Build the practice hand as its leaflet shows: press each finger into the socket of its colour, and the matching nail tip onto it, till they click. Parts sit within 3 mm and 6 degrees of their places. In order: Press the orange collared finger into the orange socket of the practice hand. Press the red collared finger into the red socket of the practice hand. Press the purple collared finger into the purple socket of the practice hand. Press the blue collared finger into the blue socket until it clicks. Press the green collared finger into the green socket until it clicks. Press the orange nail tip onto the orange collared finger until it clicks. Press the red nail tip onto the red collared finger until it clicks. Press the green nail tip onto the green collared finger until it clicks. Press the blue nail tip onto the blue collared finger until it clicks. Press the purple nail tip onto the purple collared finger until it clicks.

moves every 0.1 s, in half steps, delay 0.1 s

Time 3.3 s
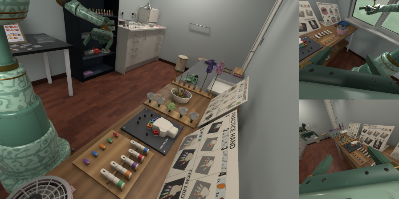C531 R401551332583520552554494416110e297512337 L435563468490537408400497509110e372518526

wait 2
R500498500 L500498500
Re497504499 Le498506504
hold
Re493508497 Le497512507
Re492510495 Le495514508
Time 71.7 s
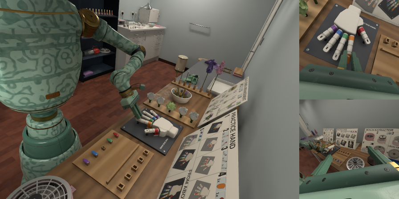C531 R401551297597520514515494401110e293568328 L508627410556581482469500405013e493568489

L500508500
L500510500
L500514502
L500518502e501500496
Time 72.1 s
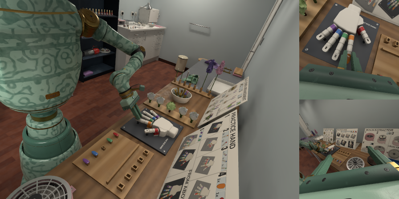C531 R401551297597520514515494401110e293568328 L508628409556581482469500405013e493568489

L498518502
L500514502
L500510502
L500506502
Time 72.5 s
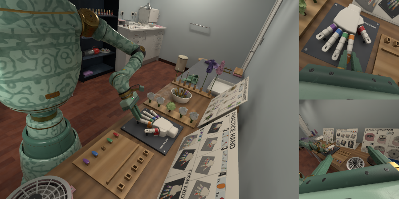C531 R401551297597520514515494401110e293568329 L508629409557580481469500405013e493568488

L500504502
hold
hold
L500502502500500500511
hold
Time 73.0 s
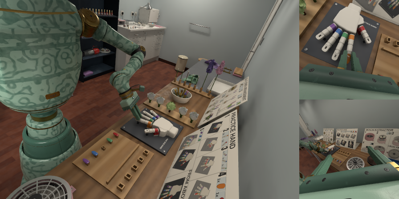C531 R401551297597520514515494401110e293568328 L508629409556581481469500405013e493568488

hold
hold
L498494500
L498486500
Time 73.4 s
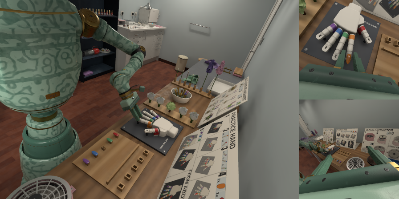C531 R401551297597520514515494401110e293568328 L508629410556581481469500405024e493568489

L499482496
L498486490
L496494485
L493498483
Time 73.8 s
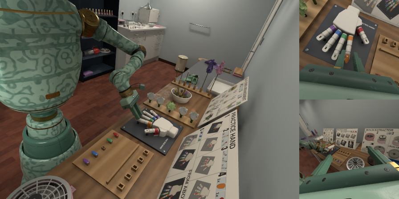C531 R401551297597520514515494401110e293568328 L507626408556581481469500405024e493567488

L494504487
L497510494
L500516500
L500524502
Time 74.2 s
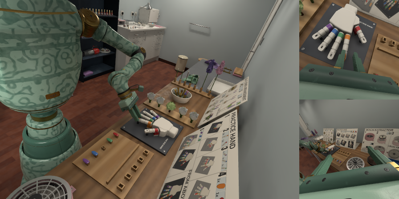C531 R401551297597520514515494401110e293568328 L507627406556581481469500405024e494569485

L498526502
hold
hold
L498524502501500506500
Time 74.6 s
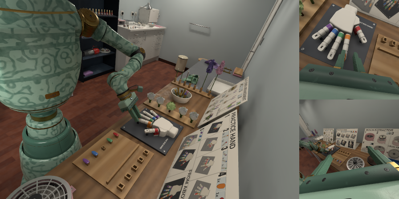C531 R400551297597520514515494401110e293568329 L506628406558579482469501405024e493570485

hold
hold
L500506500
L495488497
L480472477499504504500
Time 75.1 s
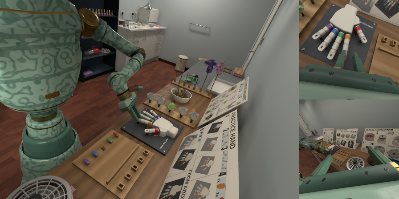C531 R401551297597520514515494401110e293568328 L506628406557581482469501405024e494570484

L460464454498510502500
L443476436498514500500
L435494425500518500500
L435504423500518500500
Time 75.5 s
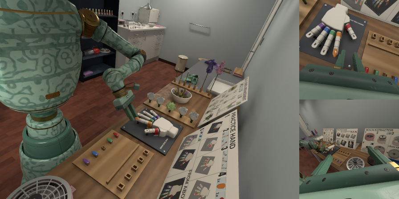C531 R401551297597520514515494401110e293568328 L499622398555581478463500407024e494572477

L440508429500516500500
L456520452500512500500
L476528476
L492524491
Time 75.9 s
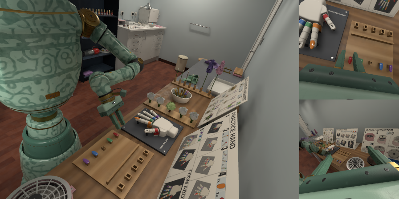C531 R401551296597520514515494401110e293568328 L486625383552581472452501412024e492579462

L498516498
L500508502
L498504502
hold
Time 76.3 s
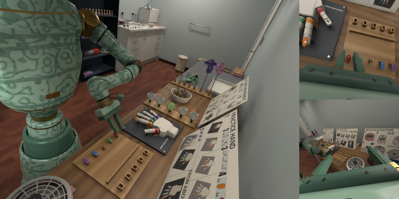C531 R401551297597520514515494401110e293568328 L486628382552581472452501412024e491580462

L500500500
hold
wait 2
L497516496
L497530492
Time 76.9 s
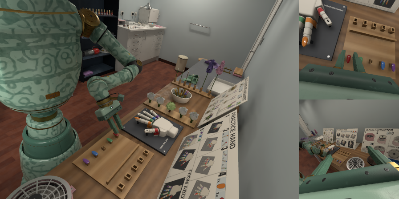C531 R401551297597520514515494401110e293568328 L486629382552581472452500412024e491581462

L497528494
L498520498
hold
L500504502
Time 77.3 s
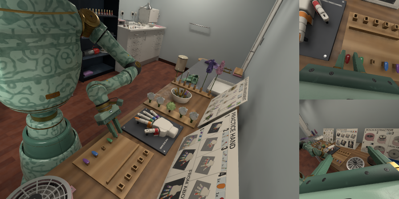C531 R401551297597520514515494401110e293568328 L485634381552581472452500412024e490582461

hold
hold
L500500500
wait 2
L498500500500500500476
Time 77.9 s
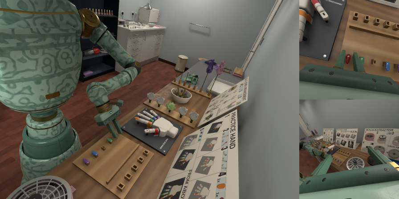C531 R401551297597520514515494401110e293568328 L485635381552581472452500412024e490582461

hold
hold
L500498500
L500496500
L500488500e508492497
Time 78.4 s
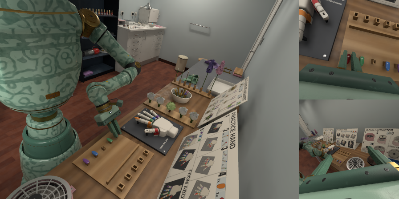C531 R401551297597520514515494401110e293568328 L485635381552581472452500412013e489582461

L500474500
L504456501
L511444502500496500500
L523452506500488500500
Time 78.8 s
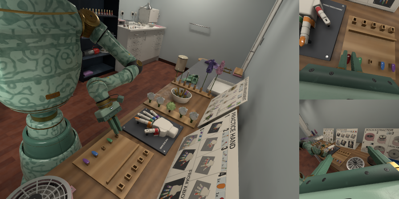C531 R401551297597520514515494401110e293568328 L486628381552581472452500412013e491580461

L536468510500478500500
L547484513500470500500
L551494514500466500500
L551498514500466500500
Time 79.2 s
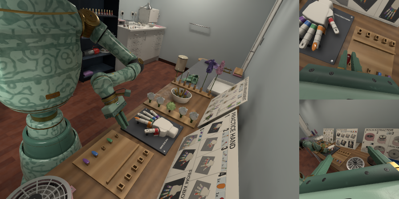C531 R401551297597520514515494401110e293568328 L496622384556581483471500404013e493578460

L551498514500466500500
L549498516500464498500
L549498516500464498500
L549498516500466500500
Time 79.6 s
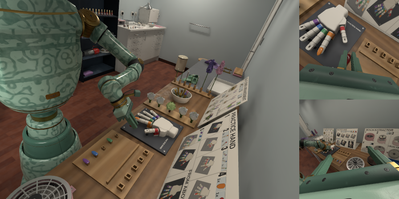C531 R401551297597520514515494401110e293568328 L505622387559581496494500400013e493578459

L549496514500466500500
L547496515500466500500
L545500515500468500500
L538506512500474500500
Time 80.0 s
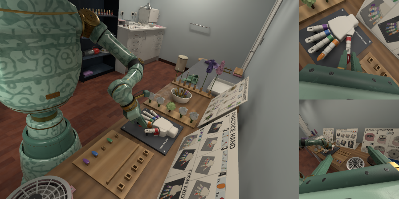C531 R401551297597520514515494401110e293568328 L516622390557581511519500402013e493577456

L526514508500482500500
L513516504
L504514501
L500508500
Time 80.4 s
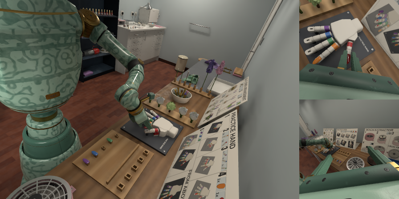C531 R401551297597520514515494401110e293568328 L521625391556581517530500404013e493577454

L498504500
hold
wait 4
L500502502
L500506502
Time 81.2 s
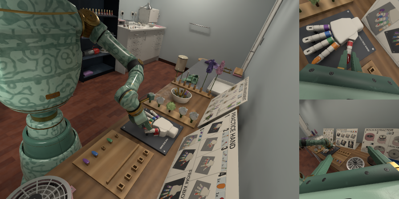C531 R401551297597520514515494401110e293568328 L520625391556581517529500404013e493577454

L500508502
L500506502
L500506500
L500508500
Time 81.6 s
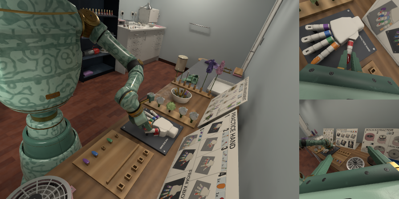C531 R401551297597520514515494401110e293568328 L521627391556581517529500404013e492578454

L498510500
L498512500
L498514500
L498518502
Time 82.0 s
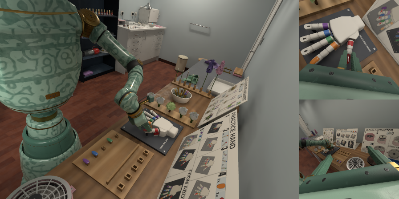C531 R401551297597520514515494401110e293568328 L521628391556581517529500404013e492578454

L498516502
L500508502
L500504502
L500502502
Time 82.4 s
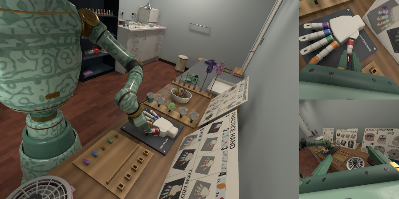C531 R401551297597520514515494401110e293568328 L521629391556581517529500404013e492578454

hold
hold
L500502502500500500511
hold
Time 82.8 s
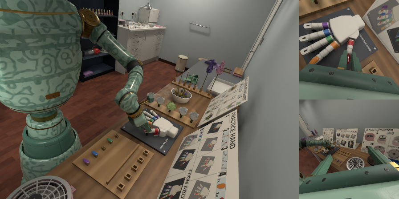C531 R401551297597520514515494401110e293568328 L521629391556581517529500404014e492578454

hold
hold
L498494500
L498484500
L501482496
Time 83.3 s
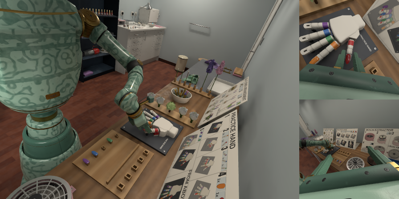C531 R401551297597520514515494401110e293568328 L520629391556581517529500404024e492578454

L502488489
L504494485
L506498485
L504502487
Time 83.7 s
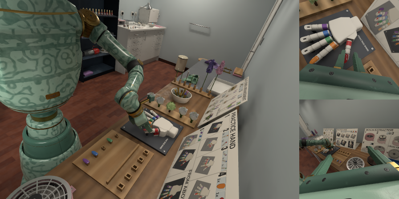C531 R401551297597520514515494401110e293568328 L521626389556581517529500404024e492577451

L501508494
L500516500
L498526502
L498530502
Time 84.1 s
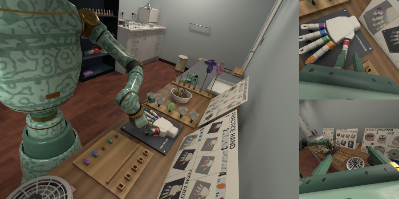C531 R401551297597520514515494401110e293568328 L522627388557580517529500404024e492578450

L498524502
hold
hold
L498502502
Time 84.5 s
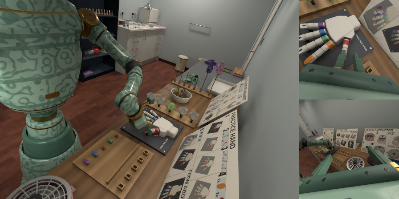C531 R400551297597520514515494401110e293568328 L522628387557580518529500404024e491578450

L494482501
L477470494498510502500
L457466487498522500500
L446480480500530500500
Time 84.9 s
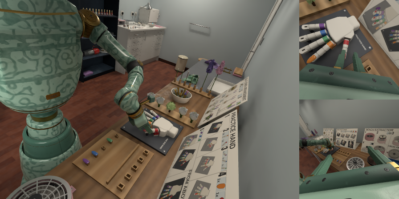C531 R401551297597520514515494401110e293568328 L520624387557581516526500404024e492577450

L442494479500534500500
L442500477500534500500
L442500477500536500500
L437500476500536500500
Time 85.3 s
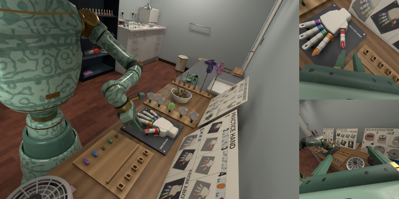C531 R401551297597520514515494401110e293568328 L506622382559581500499500400024e492579452

L438500478500536500500
L440500477500536502500
L440500477500536502500
L437502476500536500500
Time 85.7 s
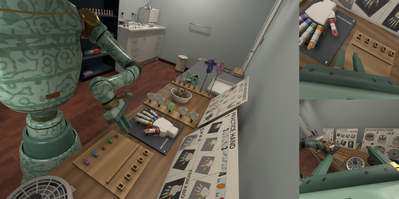C531 R401551297597520514515494401110e293568328 L495622378557581486476500403024e491580452

L442506479500534500500
L453520485500524500500
L468530489500512500500
L483528495
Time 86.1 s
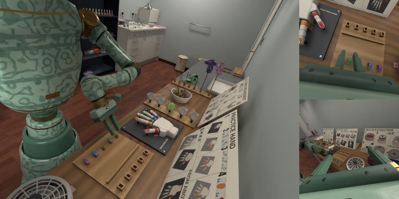C531 R401551297597520514515494401110e293568328 L483624373553581473454500411024e490581451

L494520499498502500500
L500512502
hold
L500502500
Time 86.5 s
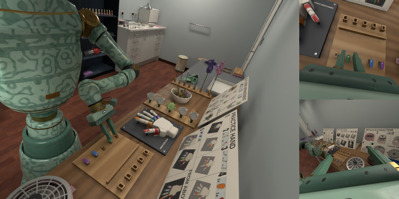C531 R401551297597520514515494401110e293568328 L481629373552581472452500412024e488583451

hold
hold
hold
hold
L498514498
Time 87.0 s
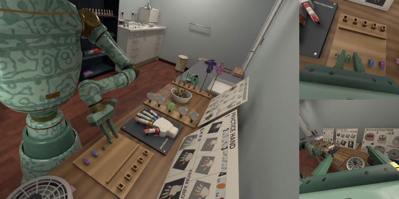C531 R401551297597520514515494401110e293568328 L480629373552581472452500412024e488583451

L495526495
L497526496
L500518498
L500510500
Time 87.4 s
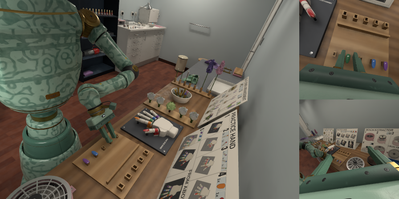C531 R401551297597520514515494401110e293568328 L480634372552581472452500412024e487584450

L498504500
hold
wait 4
L500500500500500500476
hold
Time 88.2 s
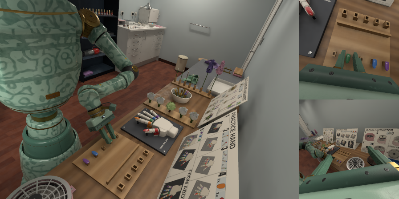C531 R401551297597520514515494401110e293568328 L480635372552581472452500412023e487584450

hold
hold
L500492502
L500480502
L503462504e512484500
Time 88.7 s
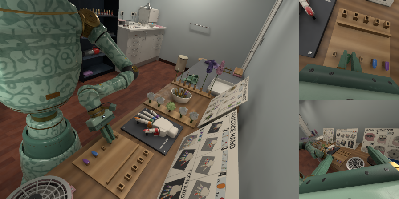C531 R401551297597520514515494401110e293568328 L480634372552581472452500412013e487584450

L510444511
L525444528
L548464557502500500500
L565482577
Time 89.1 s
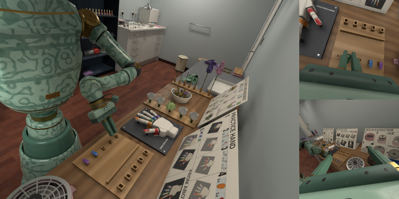C531 R401551296597520514515494401110e293568328 L482624375552581471452500412013e491580453

L568494586
L567496589
L565496591
L560498594
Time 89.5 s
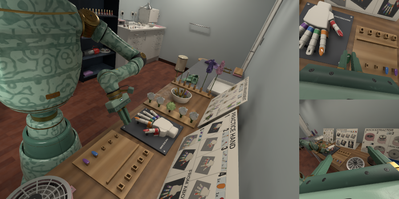C531 R401551297597520514515494401110e293568328 L498622394552581472452500412013e495569480

L552498597
L539502591
L523510577
L511516555502502500500
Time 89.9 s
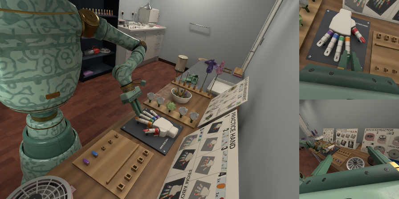C531 R401551297597520514515494401110e293568328 L507622412552581472452500412013e493560496

L504516526
L501514506
L500508500
L500504500
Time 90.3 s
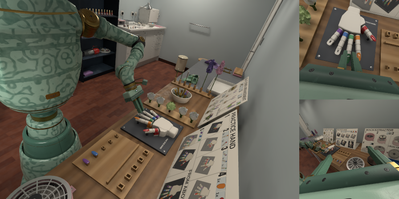C531 R401551297597520514515494401110e293568328 L509625419551581472451500413013e490558502

hold
hold
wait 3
L498502500
L498506502500498500500
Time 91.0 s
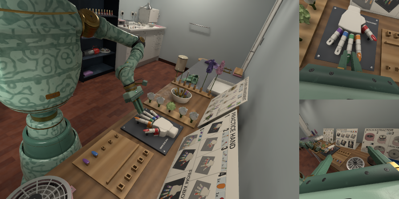C531 R401551297597520514515494401110e293568328 L509626419551581472451500413013e490558502

L500508502
L500508500
L500506498
L500508500
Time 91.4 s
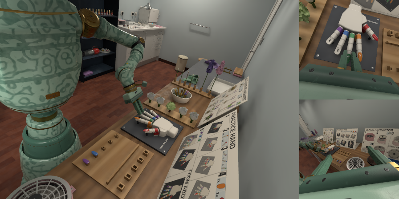C531 R401551297597520514515494401110e293568328 L509627419552581472452501412013e490559502

L498512500
L498514500
L498520500
L498522500
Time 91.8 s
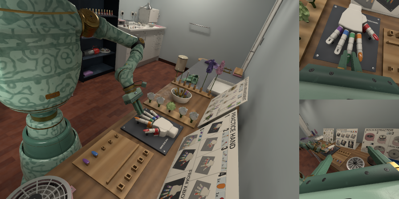C531 R401551297597520514515494401110e293568328 L509628419553580472452501412013e490560502

L500514500
L500510500
L500506500
L500504500
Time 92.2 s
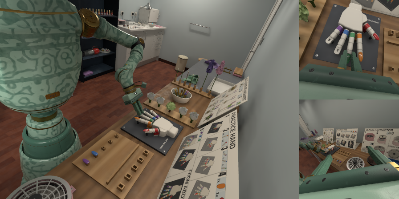C531 R401551297597520514515494401110e293568328 L509629419552580472452501412013e490560502

hold
hold
L500502500500500500511
hold
hold
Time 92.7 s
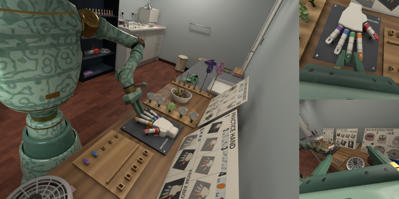C531 R401551297597520514515494401110e293568328 L509629419552581472452500412024e490560502

L500500500
L498494500
L498484500
L503482504
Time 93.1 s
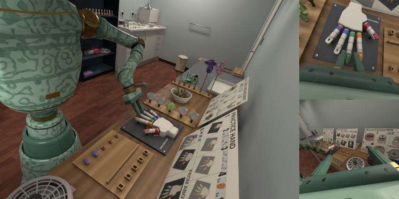C531 R401551297597520514515494401110e293568328 L509628419552581472452501412024e490559502

L506486509
L506494513
L508498515
L506504513
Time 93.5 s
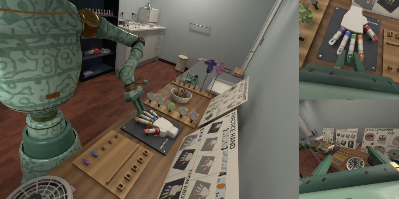C531 R401551297597520514515494401110e293568328 L510626421552581472452500412024e489557504

L503510508
L500516502
L500522500
L498526500
